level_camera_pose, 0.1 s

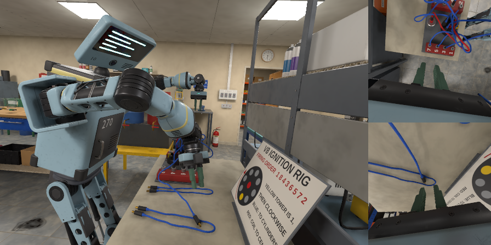R 71 341 637, 19 90 -39, 91 -1 42, 21. L 101 103 1252, -3 96 -26, -99 1 14, 21. Base. Camera 455, 1 16 99, 100 -5 0
R518585409519590461591499542021 L525526563497596474401501514021 B500500500

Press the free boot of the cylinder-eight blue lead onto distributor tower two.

R517588406525582449590499543021
